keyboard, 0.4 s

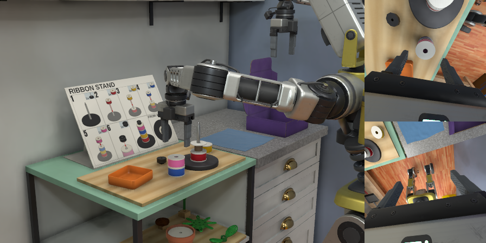R 366 167 1657, 0 100 0, 70 0 72, 110. L -21 415 1377, 0 100 0, 80 0 -60, 76. Base. Camera 1412, 0 25 97, 100 0 0

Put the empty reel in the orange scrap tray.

L> d35 r55 w46 e7
